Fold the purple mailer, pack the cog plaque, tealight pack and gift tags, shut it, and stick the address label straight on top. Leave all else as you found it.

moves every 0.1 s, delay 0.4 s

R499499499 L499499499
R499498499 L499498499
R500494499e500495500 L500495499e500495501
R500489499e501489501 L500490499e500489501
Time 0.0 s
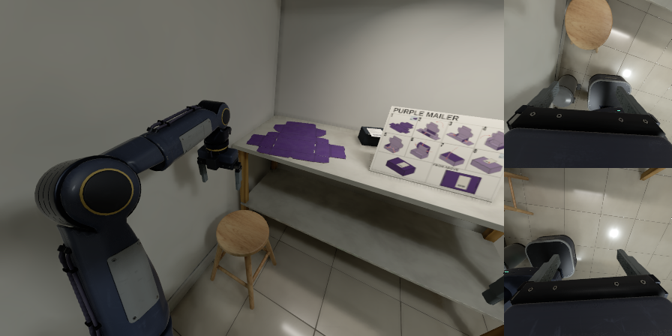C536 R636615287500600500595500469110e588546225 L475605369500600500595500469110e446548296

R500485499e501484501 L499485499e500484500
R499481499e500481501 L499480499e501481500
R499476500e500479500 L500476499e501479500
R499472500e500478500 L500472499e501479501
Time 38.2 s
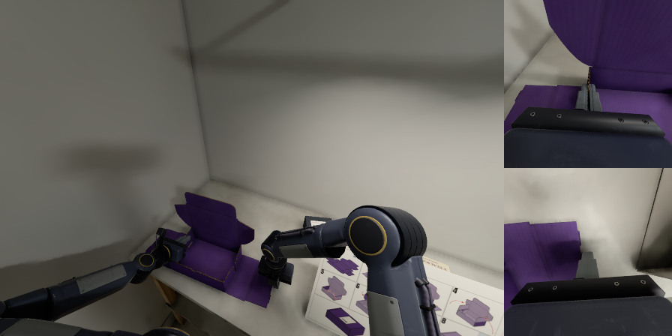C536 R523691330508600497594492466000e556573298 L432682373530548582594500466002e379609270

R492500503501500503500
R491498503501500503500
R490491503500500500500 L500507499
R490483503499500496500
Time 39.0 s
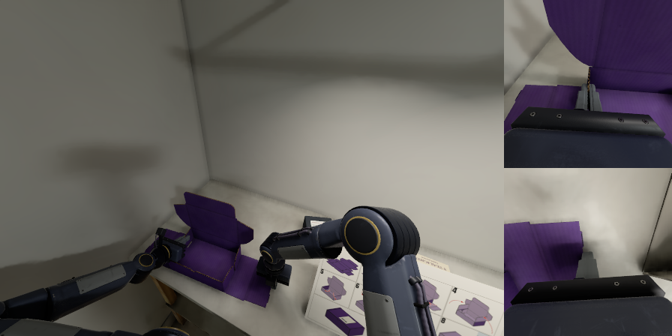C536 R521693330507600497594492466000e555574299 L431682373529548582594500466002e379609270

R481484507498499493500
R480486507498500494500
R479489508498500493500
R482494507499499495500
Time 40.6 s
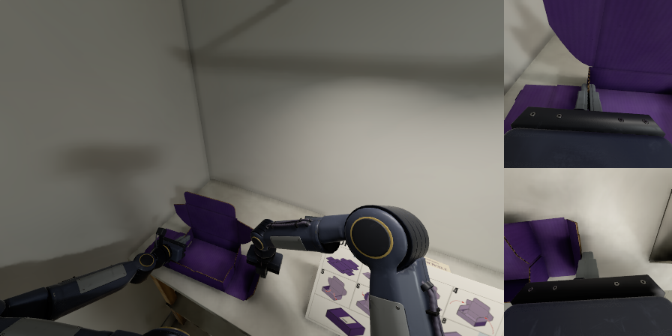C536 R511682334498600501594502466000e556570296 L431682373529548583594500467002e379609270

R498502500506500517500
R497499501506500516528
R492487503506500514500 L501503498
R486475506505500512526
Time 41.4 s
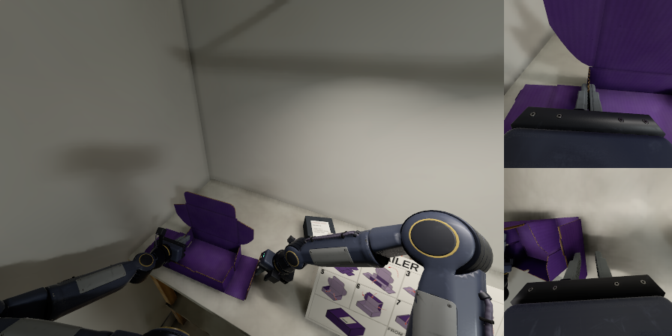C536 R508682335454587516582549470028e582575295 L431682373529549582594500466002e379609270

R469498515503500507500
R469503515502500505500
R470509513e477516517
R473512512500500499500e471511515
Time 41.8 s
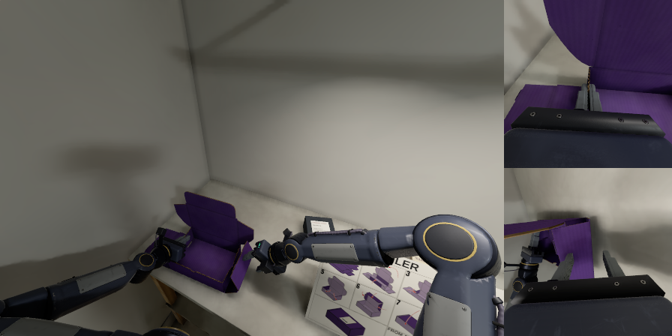C536 R498672340440577522572564473056e586578296 L431682373529549582594500466002e379609270

R483509506e478505509
R494503501e491501503
Re498501501
R500501499500500500500
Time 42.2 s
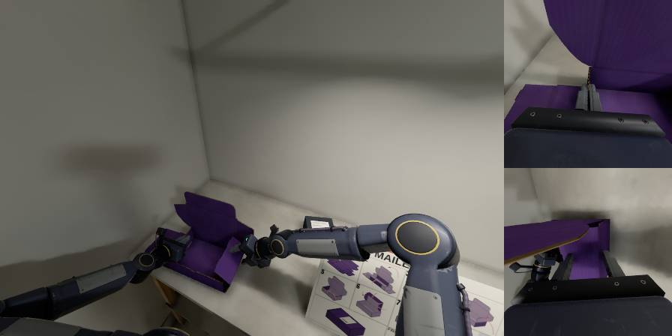C536 R485673346434571524567570475056e579585302 L431682373529549582594500466002e379608270

R500501499499501498500
R499503500498501492500
R498504501498502486500
R497504501497503482500
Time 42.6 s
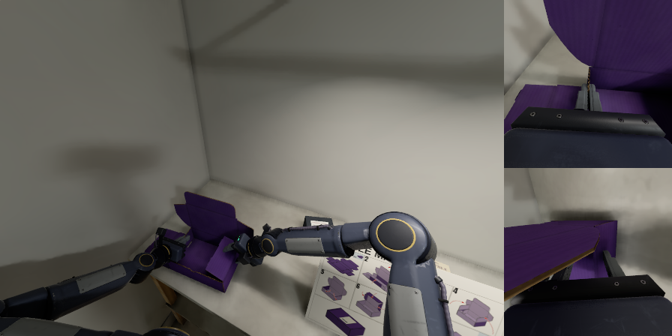C536 R480675348436573523568569475057e574586304 L431682373529549582594500467002e379609270

R497504502497503481496e453483491
R498505502499503482500e455489491
R499506502502504482490e453491489
R500509502506504483500e449491485
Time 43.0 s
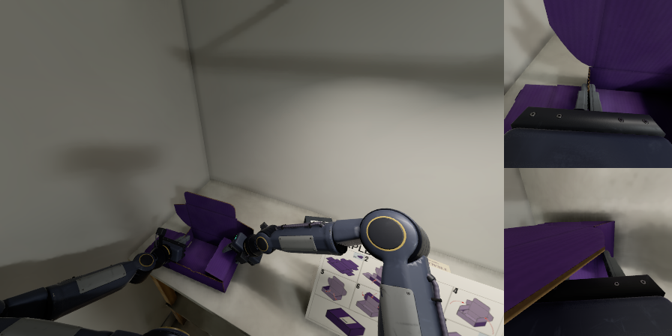C536 R480676349444580523575560473056e565581303 L431682373529549582594500467002e379609270

R499510502509505484489e445492480
R500514502513505486500
R500516501515504489490
R501515500515504490482
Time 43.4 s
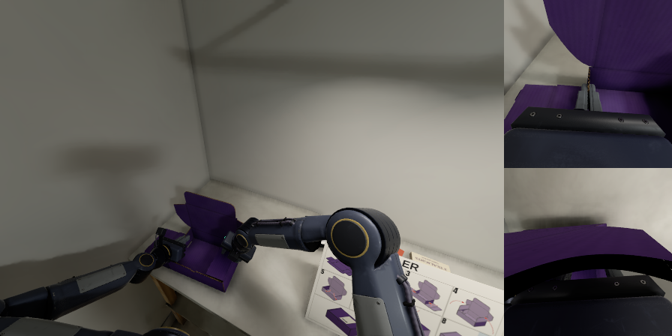C536 R480678349469592523587537468048e546575299 L431682373529549583594500467002e379608270

R501512499514504490478
R502512498513502488500
R503513498510501488500
R504513498504501491500
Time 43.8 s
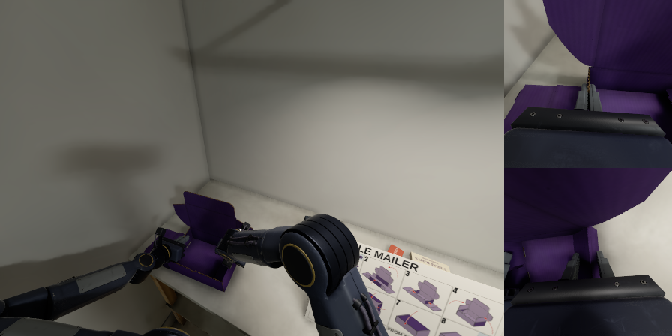C536 R481682350492592539592522467031e524572288 L430682373528549583595501468002e379608271

R504513498499501494500
R505513498497500495500
R506512497496500495500
R506512497497501497497
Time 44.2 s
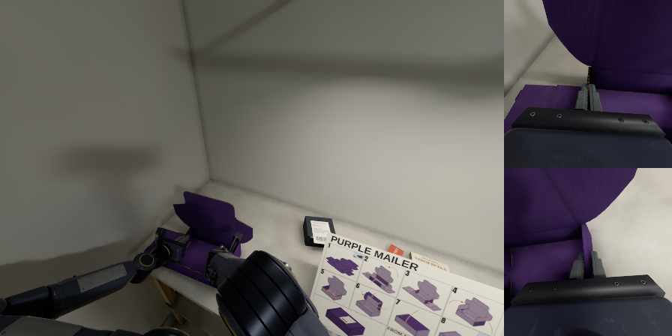C536 R483683350511582556593511466013e503575274 L430682373528549583595501468002e379608271

R505512498 L504503498
R504512499
R504512499
R504513499
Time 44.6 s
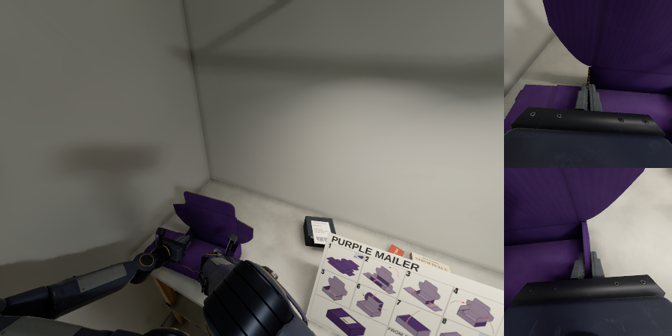C536 R484685349519581555594501466011e501578273 L431682373528549583595501468002e380608271

R503515499
R503517499
R503519499498500501510
hold
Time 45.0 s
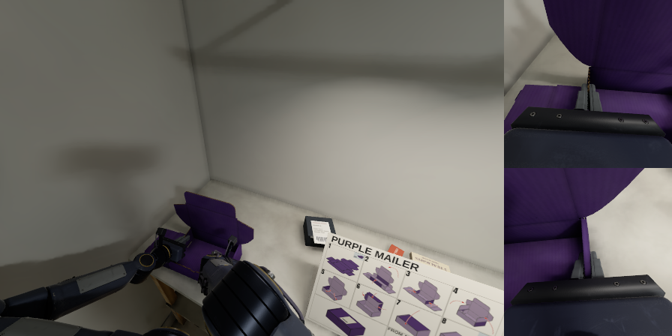C536 R484688349520581555594500466009e500580274 L431682373529548583594500467002e380609271

R504517500500501500500
R504515500
R504514500
hold
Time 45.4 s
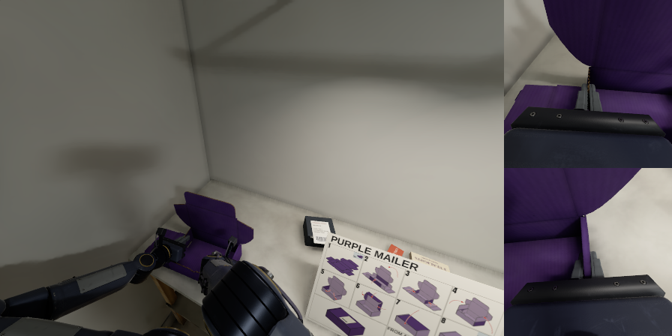C536 R484689349519582554594500466010e500581275 L431682373529548583594500467002e379609271

L503503498501502499518
R505508501
R505505501503500497490 L503500497
R505504501 L499483492
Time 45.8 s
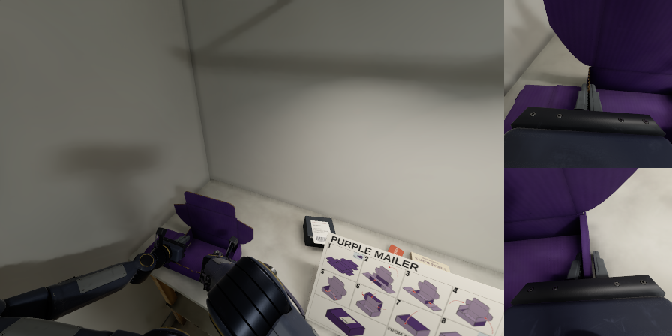C536 R484690349518583552594501466019e501581276 L431682373529548583594500467002e379609271

L494467487499501500500
L491469491494500503500
R504505500502501499497 L491481498488500506500
L491493504485499507500
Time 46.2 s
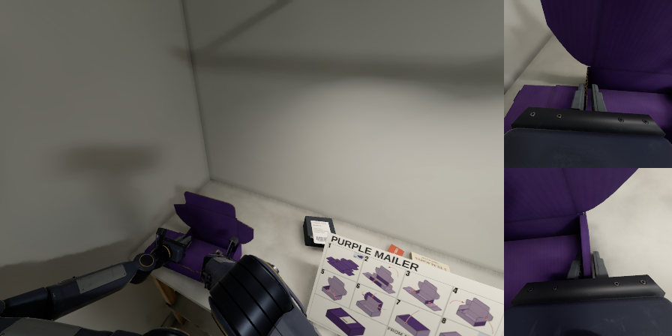C536 R484690348517584552594501466019e501580276 L432682372530549582594500466019e379609270

L491497505484499507500
L492499505484499507500
R506505500 L491498505483499508500
R515505497 L491497505483499509500
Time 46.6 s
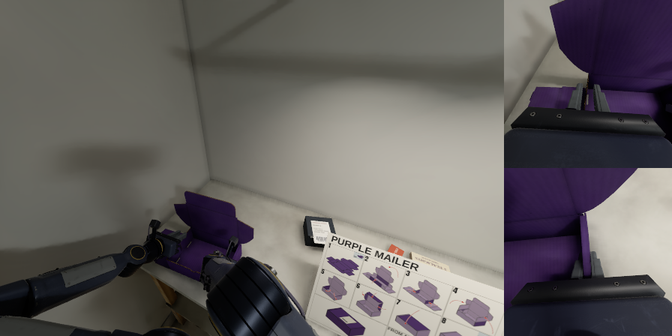C536 R484690349518583553594501466010e501580276 L428671369528557577594501466020e386589268

R526505495 L491496505483500508500
R532505493 L491496504484500508500
R532505492 L491498502484499508500
R533505491 L493503501484499508500
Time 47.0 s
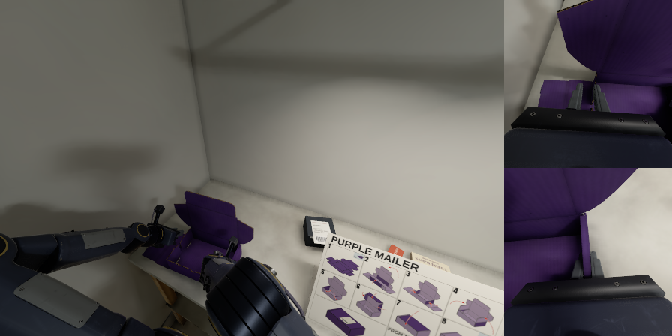C536 R484690348518583553594501466009e501580275 L425670371520576562594502467020e401569282

R533505492 L494509500483499508480
R533505492 L496513498483499508500
R533505492 L497516497484499509500
R534505491 L497520496484499509500
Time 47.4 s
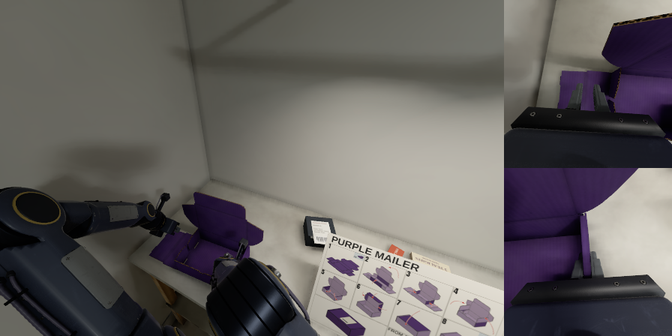C536 R494690346518583553594501465009e502577273 L421669373511590542594504466020e415561292

R531505492 L497524497485499508500
R522505494 L498531498490500505500
L500535498495500502500
L501527498
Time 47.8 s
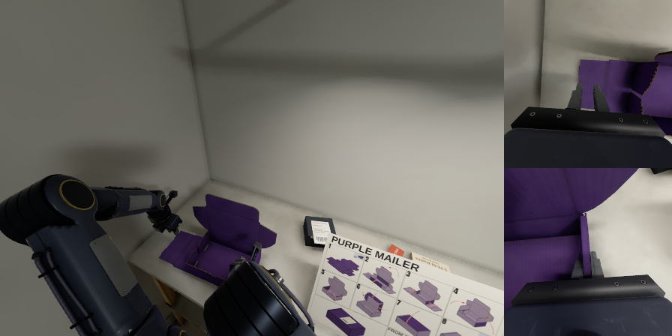C536 R505690344518583553594502466009e502575270 L418674372499598518594507466020e419564303

L501515499
L501505499
hold
hold
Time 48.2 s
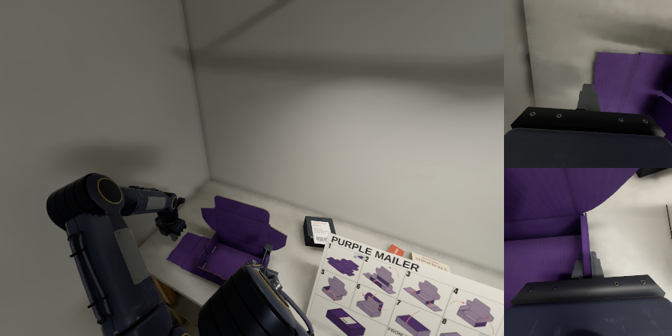C536 R513690342518583553594502466009e501575269 L417687372492600502594508466000e421573315

hold
L498504502500501500500
L497509504
L501507502500501499500
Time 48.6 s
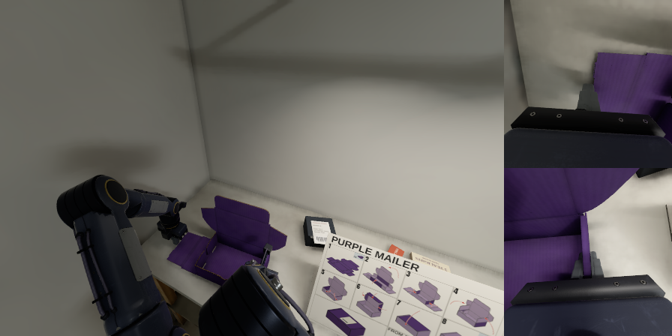C536 R513690342518583553594501465009e501575269 L417691372492600502594508466000e421575317

L506501498499501498500
L510500496499500497500
L510498496499500497500
L508491496501500501500
L507483497502500506500
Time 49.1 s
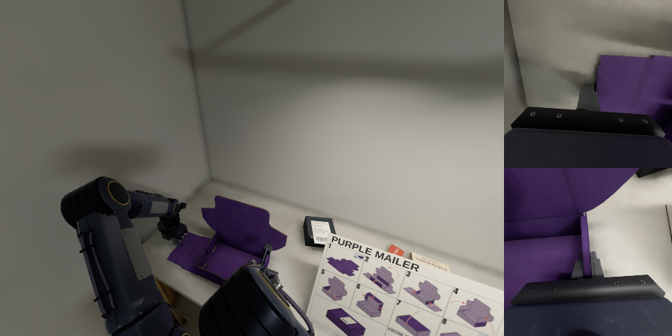C536 R513690342518583553594501465009e501575269 L417694373493600502593508465000e420577318

L509479497503500508500
L510480496503501508500
L512481494503501508500
L514482494503500508500
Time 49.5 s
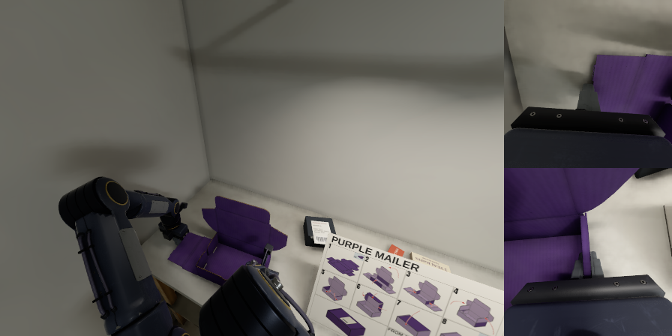C536 R514690341519583552594500465009e501575269 L419693372494600502593506465000e420576318

L516483493503500509500
L517485493503500509500
L518487492504500508500
L517490493503501507500
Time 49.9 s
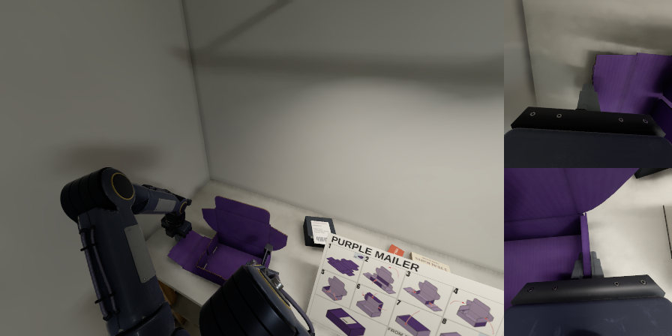C536 R513690342519583552594500465009e501575269 L421684371481598507592520465000e428568315

L509497495499501499500
L500504499495500489500
L495508501493499484500
L497509500493500483500
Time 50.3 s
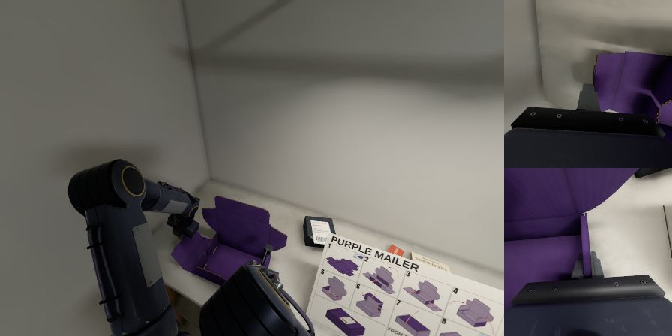C536 R513690342519583552594500465009e501575269 L427678369469594512588534467000e437562314

L501509499494500483500
L503510498494500483500
L505510497493501483500
L505509497493501483500
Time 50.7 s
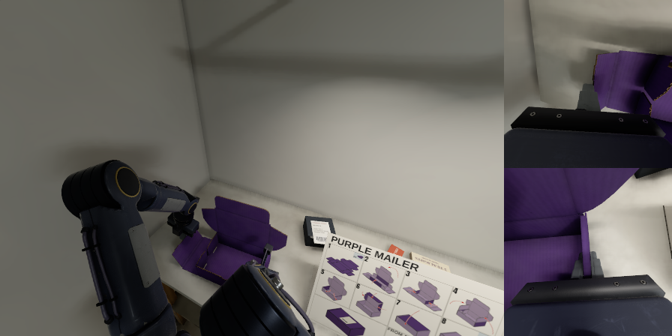C536 R513690342519583552594500465009e501575269 L428678369478597508591523466000e433563313

L505506497493500483500
L505504497494500483500
L505503498494500483500e477523502
L504503498494500483510
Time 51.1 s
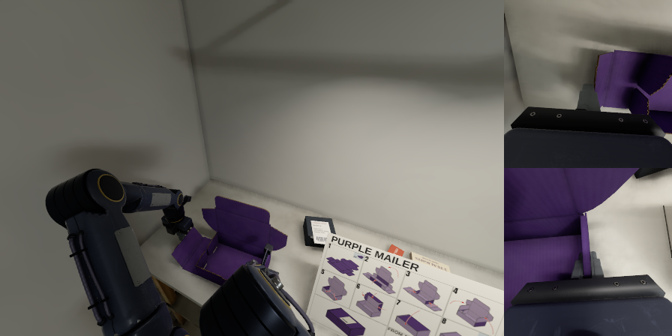C536 R513690342519583552594500465009e501575269 L427681369501600499594499465000e423569313

L504503498494500483500
L506499497494500484528
L511487496494500486500
L516475495495500488540
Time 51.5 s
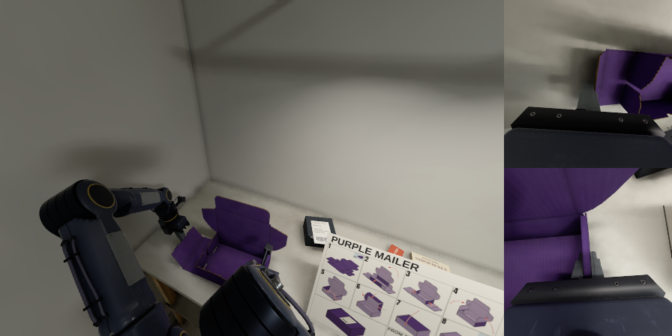C536 R513690342519583552594500465009e501575269 L429683369525596490590473466000e414577314

L523471493495500488533
L529474492496500488529
L533483491496500489500
L535490491496499491500
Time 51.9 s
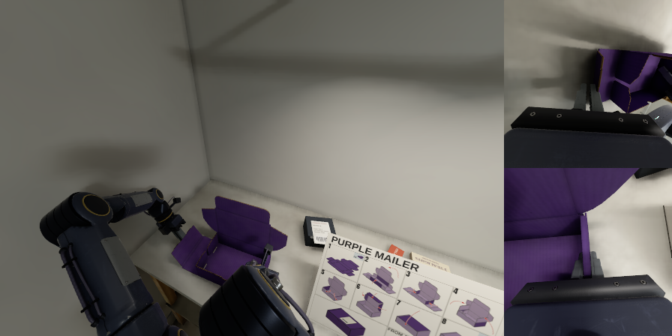C536 R514690341519583552594500465009e501575269 L431682368546587482581451469013e409585315

L535497490497499493500
L535502490498500495500
L533509490500500499500
L531512490501500502500
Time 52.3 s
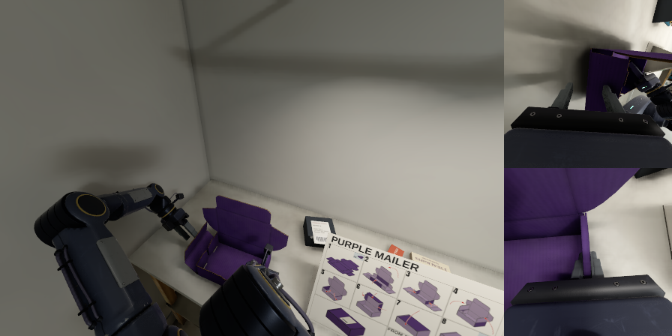C536 R514690342519583552594500465009e501575269 L442672365560577477572436472056e408583313

L518508493
L505503497
L500501499
hold
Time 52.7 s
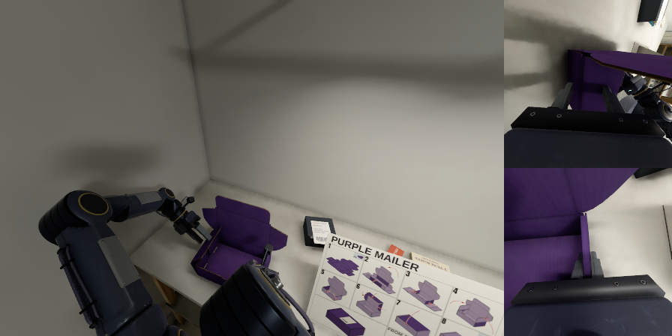C536 R514690342519583552594500465009e501575269 L456673361565572475567430475057e410583314

L500501499501499502500
L501502499504498507500
L502503500508498513497
L503504500511498516500
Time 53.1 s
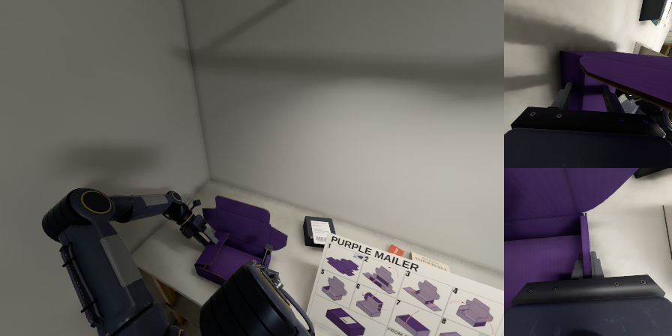C536 R513690342519583552594500465009e501575269 L461675360564573475568431474057e411582315

L503504500511498516495
L503505500512497515500
L503506501513496513494
L502508501515496510500
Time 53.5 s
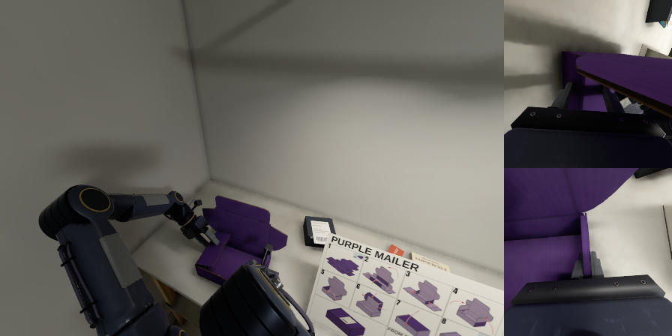C536 R513690342519583552594500465009e501575269 L461676360558579481574439472057e413578314

L502510502517496506490
L500512501517495502500
L501514500518495500490
L499515500518496499490
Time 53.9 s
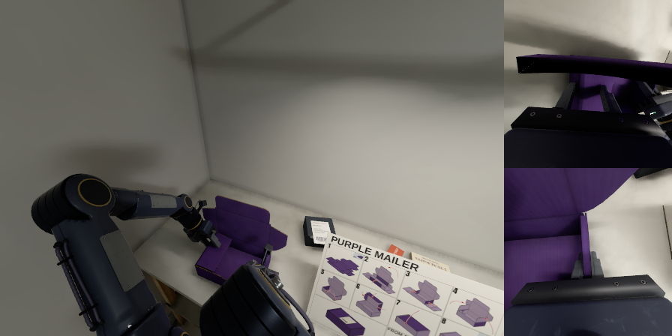C536 R513690342519583552594500465009e501575269 L462678360539592498587462467047e420568310

L500513499517497499479
L497511501516498501500
L497511500515499504500
L495513501510499506500
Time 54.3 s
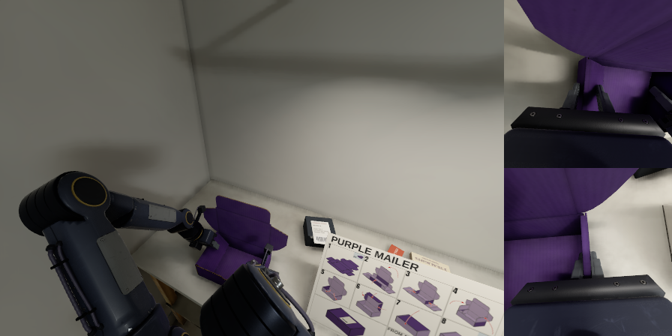C536 R514690342520583552594500465009e501575270 L461682362533591525591477466030e421565306

L494514502504499507500
L492516503501499508500
L491517504501499509500
L491518504
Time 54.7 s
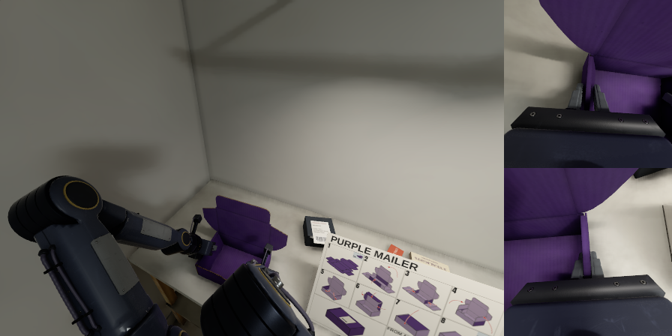C536 R513690342519583552594500465009e501575271 L460683362530582549593488464019e417567306

L490520504
L490523504
L490527504
R499501502500500500500 L499501502500500500500
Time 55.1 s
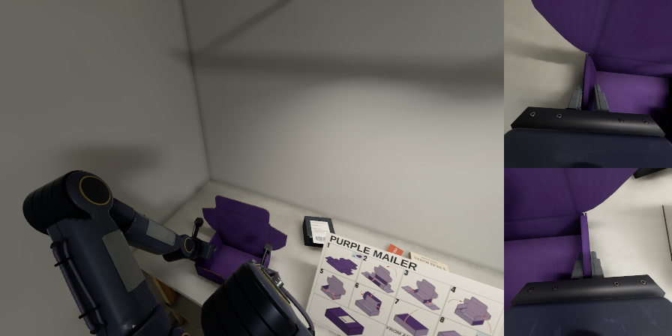C536 R513690343519583552594501465009e500575271 L459683363524581554593496464019e421565309

hold
hold
hold
hold
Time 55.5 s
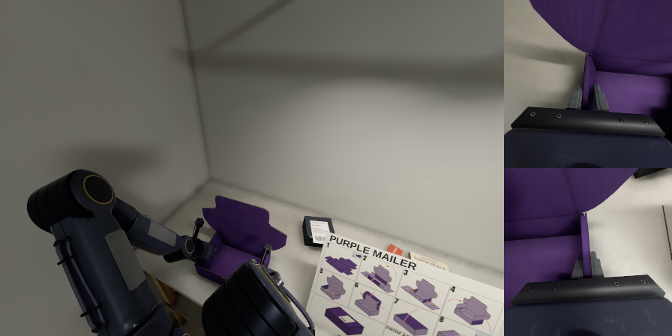C536 R512690343519583552594501465009e500575272 L459683363524580555593497463019e421565310

L503502499499501503521
L505502499499501504500
L506503499499501505500
L506503498499500505500
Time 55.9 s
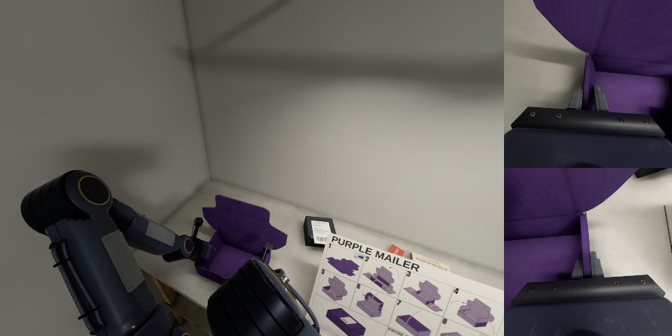C536 R513690342519584551593500464009e503574271 L459683362525580555593496464018e422565307

L505503498499500504500
hold
hold
L500500500500500501500
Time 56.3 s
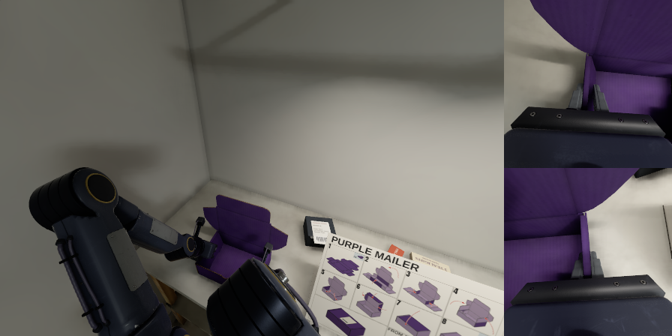C536 R514690342520584551593500464009e503574271 L460683363523581554593498464019e425564308

hold
hold
hold
L499503499500500500490
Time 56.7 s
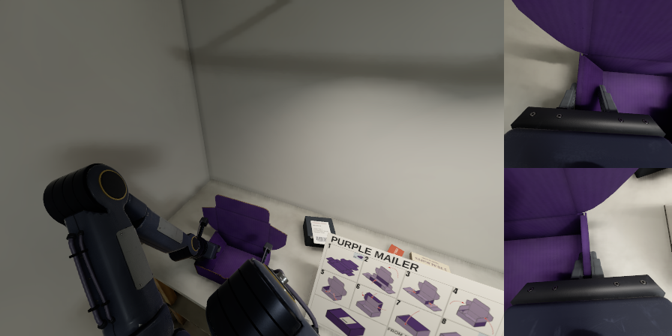C536 R513690342519584551593500464009e502574271 L461683362520582553593500464039e429563310

L499507499500500500490
L498509500500500500486
L498508500500500501478
L498505499
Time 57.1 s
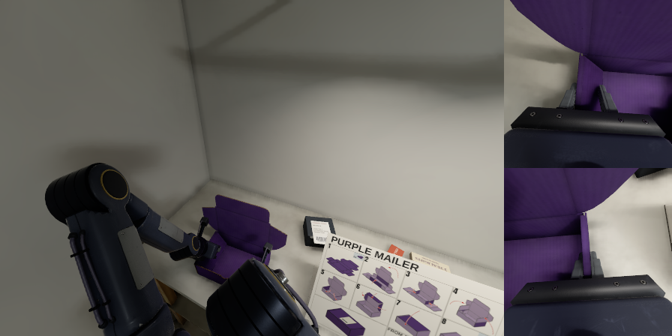C536 R513690342519584551593500464009e502574271 L461684362520582553593501464039e429563310

L497505499500500501490
L496505500500500500490
L494504501499500500490
L493502501499500501490
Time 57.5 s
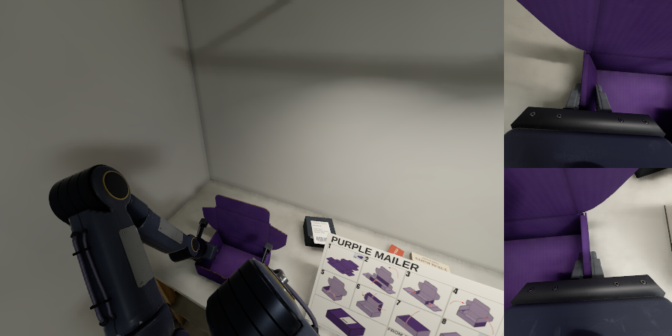C536 R513690342519584551593500464009e502574271 L460686363520582553593501464024e428565312

L493501501500500501491
L495501501501500502500
L496501501501500504500
hold
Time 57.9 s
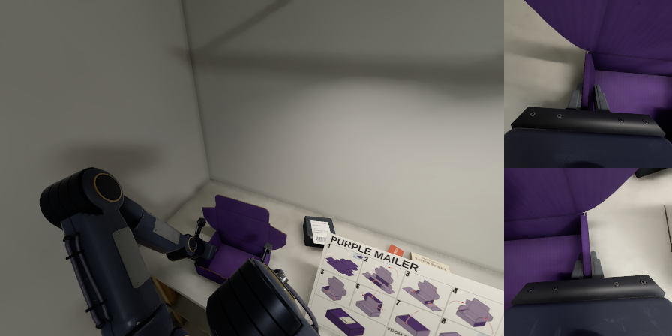C536 R513690343519584551593500464009e502574271 L459686363523582552593497463019e424566311

hold
L497501500501500502490
hold
L498501500501500502495
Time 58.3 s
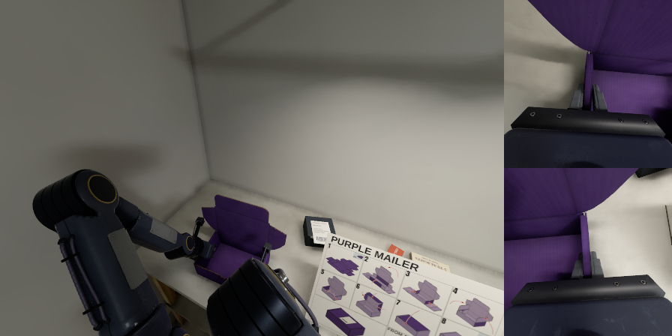C536 R512690343519584551593501464009e502574271 L459685364523582552593497463015e423566310

hold
hold
L499506499501500501500
L499511499501500502500
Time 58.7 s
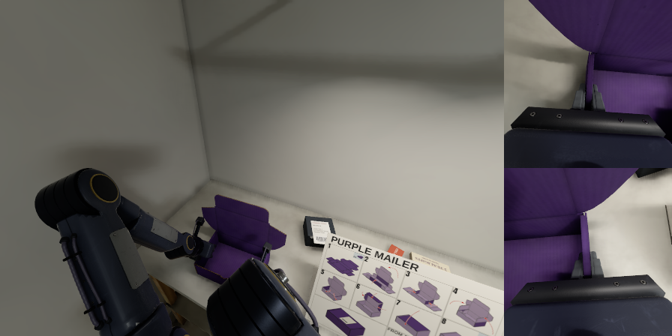C536 R512690342519584551593500464009e502574271 L458685364522582552593498464009e424565310

L500515499
L500517499
L500516499
L500516499
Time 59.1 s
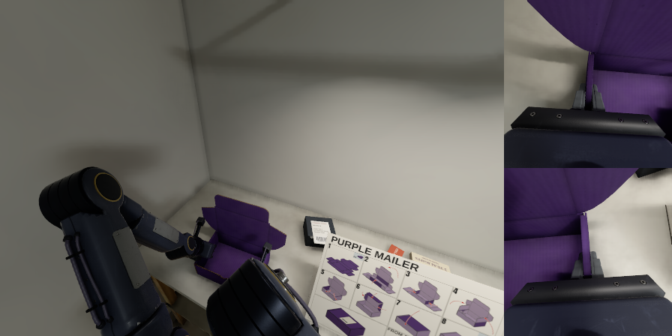C536 R512690342519584551593500464009e502574271 L458685364521582553593500464009e425565311

L499515499
L499517499500500500518
hold
L500516500
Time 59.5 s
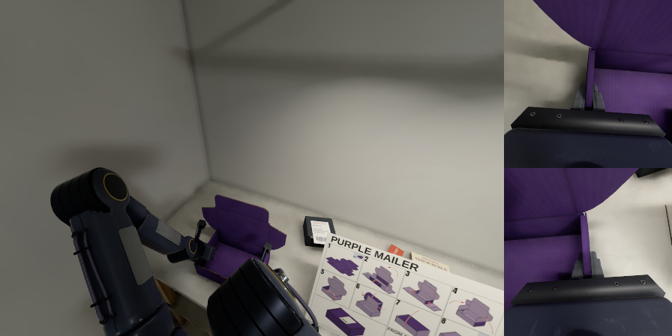C536 R512690343519584551593501464009e502574271 L458689364520582553593501464009e425568314

hold
hold
hold
L500513501504500500500
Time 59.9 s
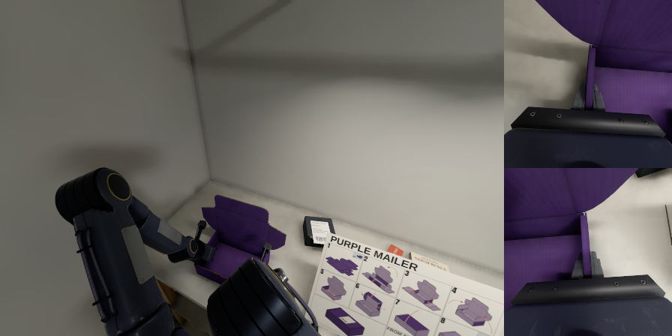C536 R512690343519584551593500464009e502575272 L457690364520583552593501464009e426568315

L497512503507501505500
L495510504508501508500
L500507502505500500500
L505504500502500491481
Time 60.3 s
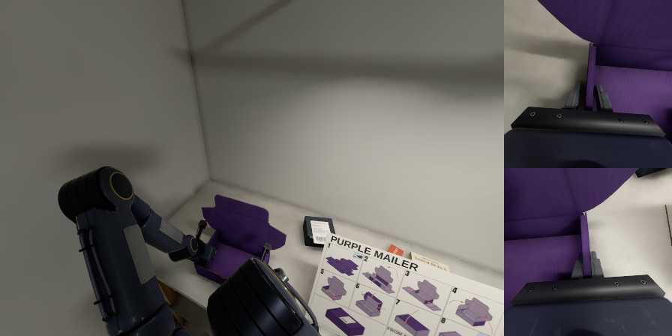C536 R512690343519584551593501464009e502574272 L457691364519584550593501464028e427568316

L505502500501500490500
L503500500
hold
hold
